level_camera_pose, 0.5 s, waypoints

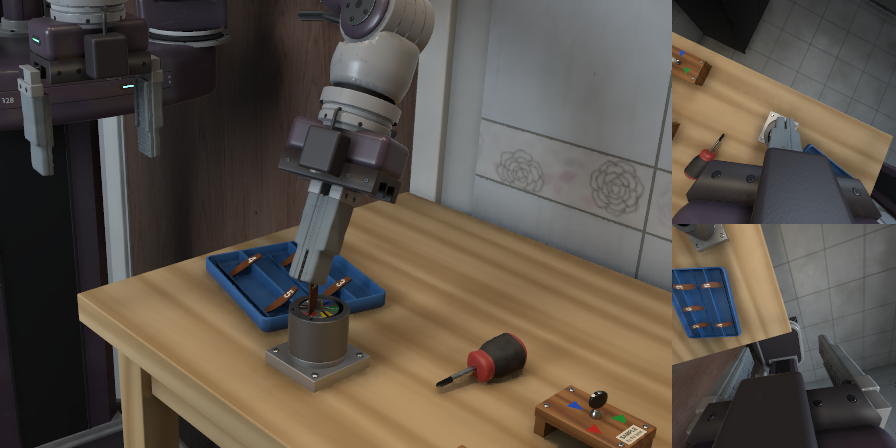R -214 270 816, 0 100 0, -81 0 -59, 94. L -10 332 704, -26 88 -39, -84 -1 54, 1. Camera 435, 1 38 92, 100 -4 0
R446568454500600500419500441094 L498583426474588461416499554001

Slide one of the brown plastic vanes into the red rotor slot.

R447568454 L498583426473588462416498554003
